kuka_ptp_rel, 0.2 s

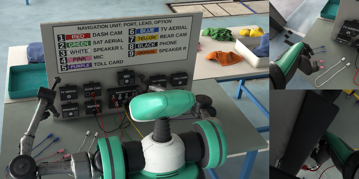R joints 92 22 -86 65 -89 64 -40, 661 7 84, 24 84 -48, 3 -50 -87, 1, tips 17 35 107, 18 57 109, 7 45 63, -10 43 55, -22 42 50. L joints 137 92 -103 117 -99 89 -98, 457 396 248, 11 -41 -91, -61 -74 26, 12, tips 17 -28 107, 17 -66 108, 6 -44 75, -10 -40 66, -22 -39 59. Torso joints 204. Base. Camera -829 367 1272, 79 -23 -57, -25 -97 3

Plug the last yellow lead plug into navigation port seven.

R: PTP_REL {A1 0.00, A2 -0.14, A3 0.03, A4 -0.29, A5 0.05, A6 0.02, A7 -0.16}
R: GRIP(0.0)
L: GRIP(11.7)
